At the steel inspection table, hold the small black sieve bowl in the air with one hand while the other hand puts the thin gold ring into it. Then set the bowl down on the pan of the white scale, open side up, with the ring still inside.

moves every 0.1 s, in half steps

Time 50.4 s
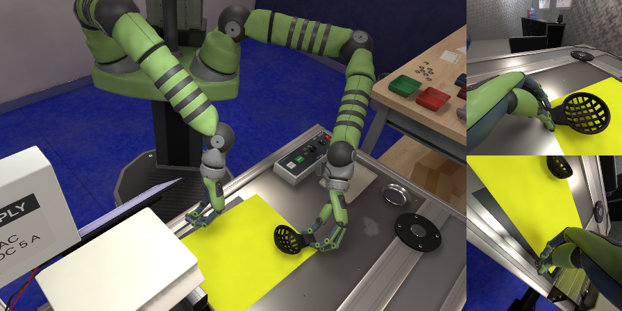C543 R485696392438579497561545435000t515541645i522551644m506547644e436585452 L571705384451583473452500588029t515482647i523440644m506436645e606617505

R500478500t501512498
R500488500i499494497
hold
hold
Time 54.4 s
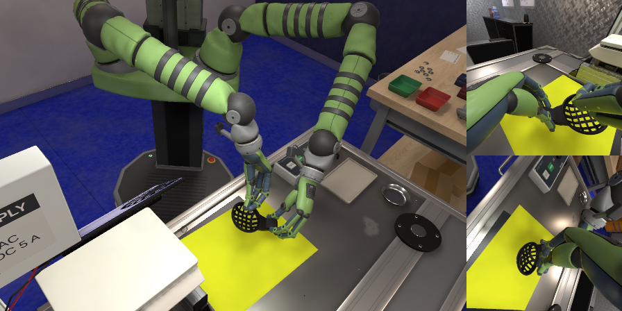C543 R521672384485579440580545539000t516540645i523551644m506546644e430590447 L542691385445583490481499598029t515482647i523440644m506436645e596590489

hold
hold
hold
hold
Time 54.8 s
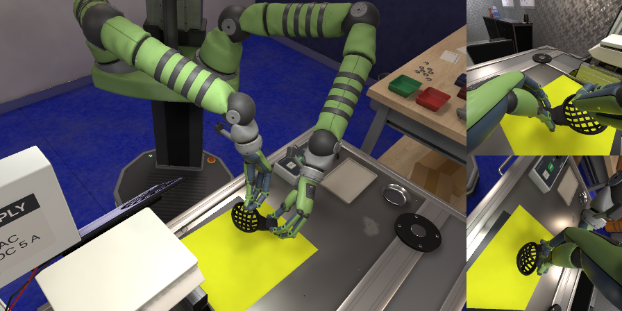C543 R521672384485579440580545539000t516541645i523551644m506546644e430590447 L542691385445583490481499598029t515482647i523440644m506436645e595590489

hold
hold
hold
hold
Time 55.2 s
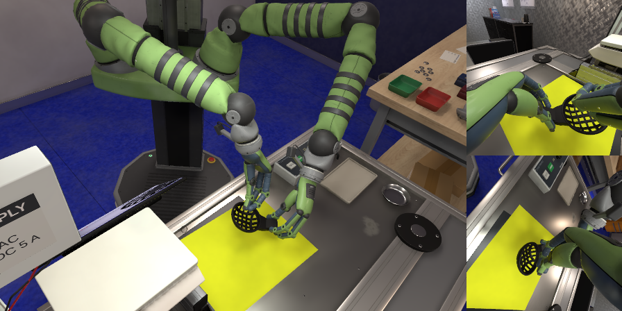C543 R521672384485579440580545539000t516541645i523551644m506546644e430590447 L542691385445583490481499598029t515482647i523440644m506436645e595590489

hold
hold
hold
hold
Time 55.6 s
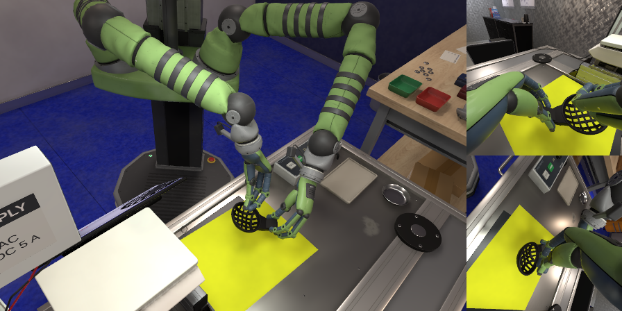C543 R521672384485579440580545539000t516541645i523551644m506546644e430590447 L542691385445583490481499598029t515482647i523440644m506436645e595590489

Rm499498500
hold
hold
Rm500498499
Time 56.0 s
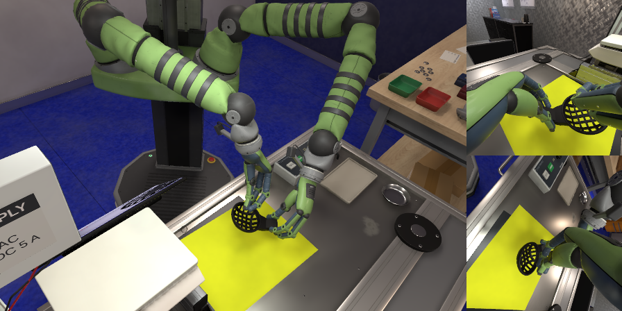C543 R521672384485579440580545539000t516541645i523552644m505546645e430590447 L542691385445583490481499598029t515482647i523440644m506436645e595590489

Rt500499500
hold
Ri499498499m501498499
Rt500501499
